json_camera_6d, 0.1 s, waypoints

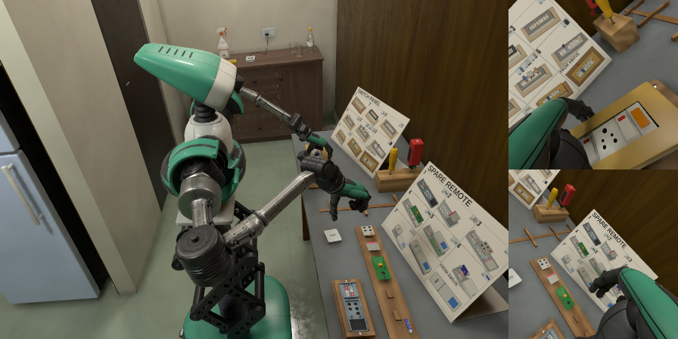R 260 117 988, 11 82 56, 91 -31 28, 66, tips 16 6 125, 23 87 126, 6 87 126, -10 40 66, -21 39 60. L 304 -52 1674, 10 82 56, -99 10 3, 86, tips 15 6 124, 24 -94 125, 6 -95 126, -10 -43 56, -22 -42 51. Base. Camera 993, -10 -82 -56
{"right": {"position": [0.260, 0.117, 0.988], "rotation": [-0.402, -0.477, 0.781, 0.909, -0.312, 0.278], "gripper": 0.066, "thumb": [0.016, 0.006, 0.125], "index": [0.023, 0.087, 0.126], "middle": [0.006, 0.087, 0.126], "ring": [-0.010, 0.040, 0.066], "little": [-0.021, 0.039, 0.060]}, "left": {"position": [0.304, -0.052, 1.674], "rotation": [0.029, 0.560, -0.828, -0.995, 0.097, 0.031], "gripper": 0.086, "thumb": [0.015, 0.006, 0.124], "index": [0.024, -0.094, 0.125], "middle": [0.006, -0.095, 0.126], "ring": [-0.010, -0.043, 0.056], "little": [-0.022, -0.042, 0.051]}, "base": [0.000, 0.000, 0.000]}

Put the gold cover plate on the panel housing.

{"right": {"position": [0.260, 0.116, 0.988], "rotation": [-0.390, -0.477, 0.788, 0.914, -0.304, 0.268], "gripper": 0.067, "thumb": [0.016, 0.006, 0.125], "index": [0.023, 0.087, 0.126], "middle": [0.006, 0.087, 0.126], "ring": [-0.010, 0.040, 0.066], "little": [-0.021, 0.039, 0.060]}, "left": {"position": [0.304, -0.051, 1.676], "rotation": [0.030, 0.555, -0.831, -0.995, 0.092, 0.025], "gripper": 0.092, "thumb": [0.015, 0.009, 0.123], "index": [0.024, -0.098, 0.125], "middle": [0.007, -0.098, 0.125], "ring": [-0.011, -0.043, 0.056], "little": [-0.022, -0.042, 0.051]}, "base": [0.000, 0.000, 0.000]}
